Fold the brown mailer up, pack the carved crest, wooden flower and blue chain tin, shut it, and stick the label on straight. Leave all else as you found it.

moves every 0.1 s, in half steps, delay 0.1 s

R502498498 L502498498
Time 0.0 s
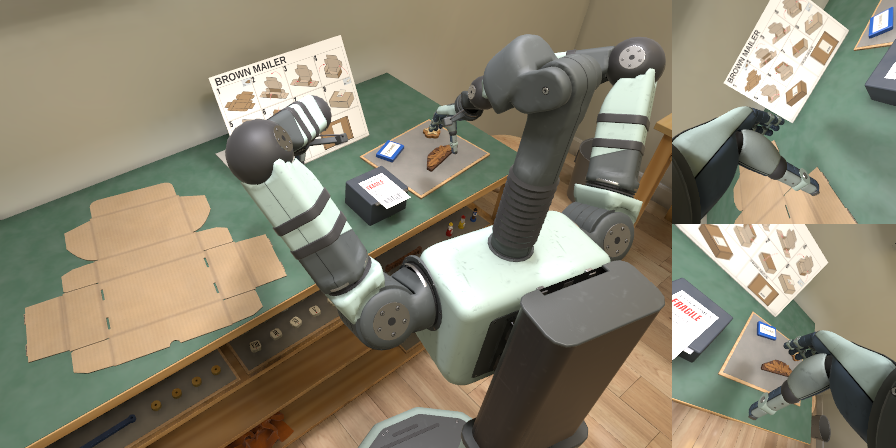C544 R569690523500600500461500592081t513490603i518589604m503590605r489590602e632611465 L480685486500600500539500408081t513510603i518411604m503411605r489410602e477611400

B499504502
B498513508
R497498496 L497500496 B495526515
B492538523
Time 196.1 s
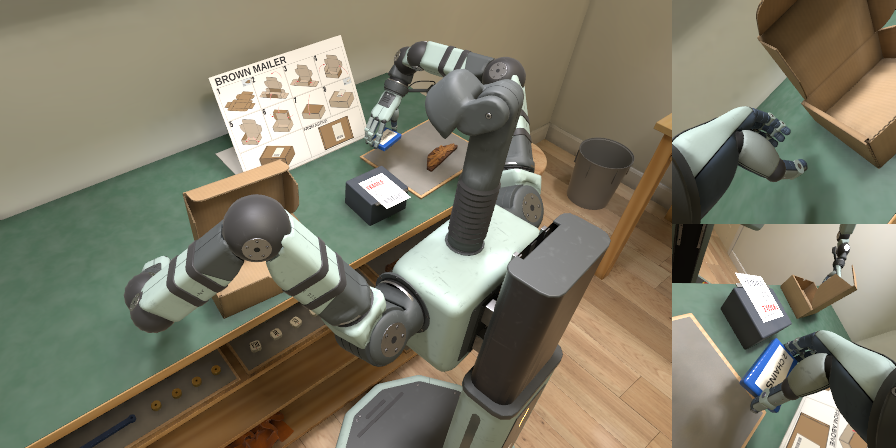C544 R536708549500600500434500424077t513495605i518585606m503583606r490584603e598647519 L424710424510596527542521411040t512487604i517434605m503435605r490435603e477629382

R462492392498526500500e554526508
R462496390500526500500
R460496389500524502500
R460498387498524502500
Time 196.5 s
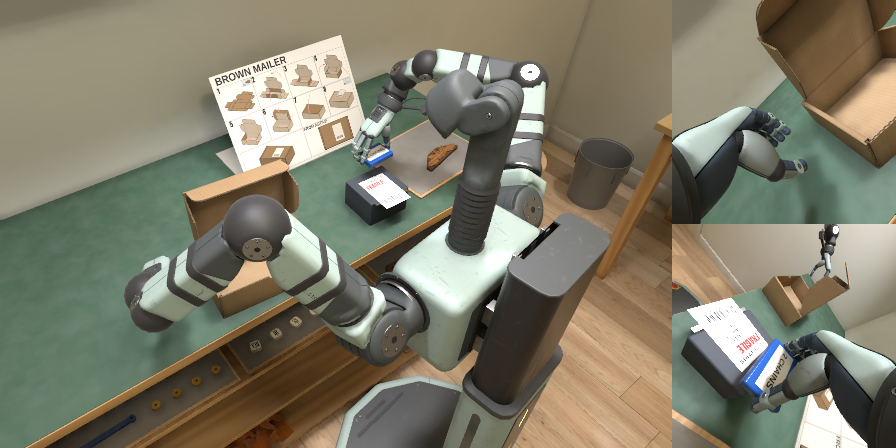C544 R528705526501600500422501438077t513495605i518585606m503583606r490584603e610650519 L424710424510596527542521411040t512487604i517434605m503435605r490435603e477629382

R459500385498526500500
R462500386498526500500
R462502386498526500500
R462510390498524500500
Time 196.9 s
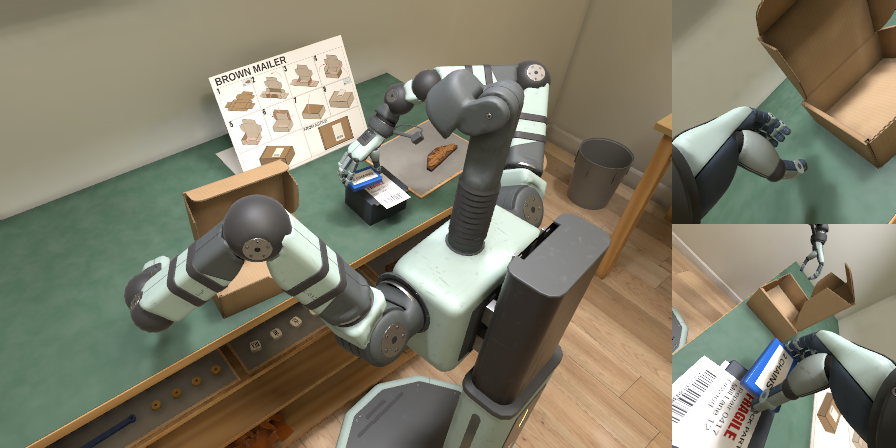C544 R519705502500600500411500454077t513495605i518585606m503583606r490584603e609649518 L424710424510596527542521411040t512487604i517434605m503435605r490435603e477629382

R460520393498524500500e429470486
R455524397498520500500e412468480
R444522403500514500500t499535501i500482503m501487500r500495501e397468470
R428514419500502500500
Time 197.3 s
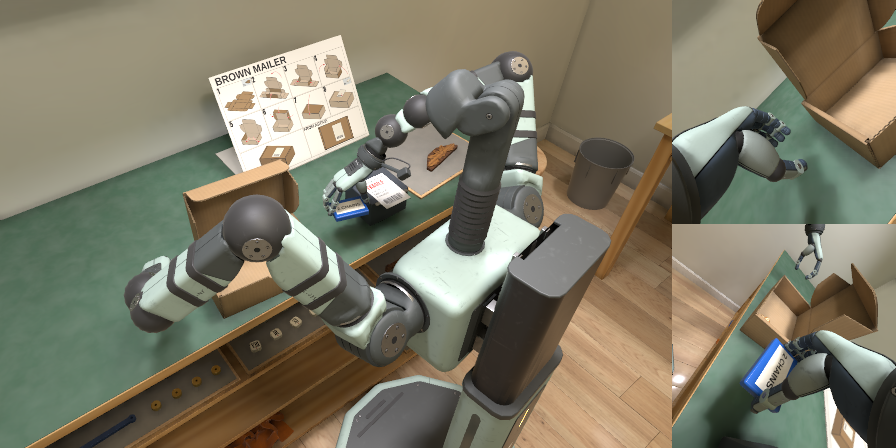C544 R510709479500600500405500469077t513495605i518585606m503583606r490584603e594641515 L424710424510596527542521411040t512487604i517434605m503435605r490435603e476629382

R413508430498494500500
R406502439498488502500
R405502441500486502500
R403502441500486502500
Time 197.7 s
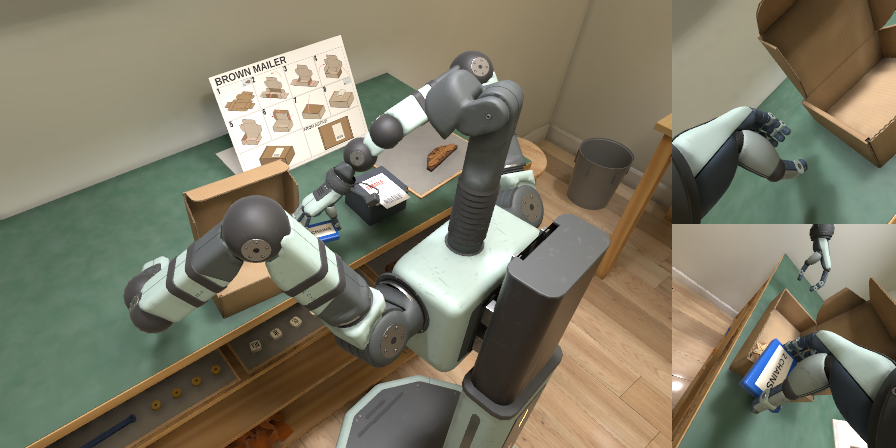C544 R492711463501600500406500467077t513495605i518585606m504583606r489584603e571638506 L423710424510596527542521411040t512487604i517434605m503435605r490435603e477629382

R400506439500488500500
R401510441500490502500
R405518445500492502500
R419534453498494502500e422550451
